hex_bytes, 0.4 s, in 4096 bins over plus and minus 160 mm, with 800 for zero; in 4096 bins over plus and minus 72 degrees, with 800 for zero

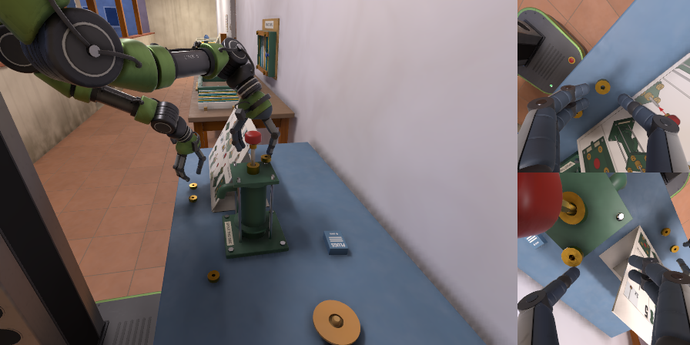R -7 300 681, 0 100 0, -92 0 38, 69, tips 0 -43 145, 12 43 146, -12 43 146. L -237 476 841, 0 100 0, 64 0 77, 40, tips 0 29 146, 12 -28 146, -12 -28 147. Base. Camera 1259, 1 49 87, 100 -1 0

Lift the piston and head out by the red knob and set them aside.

8DB63283D80080080071D8007F1800800800800800800800800800800800800800AEF800800800800800800800800800800800800
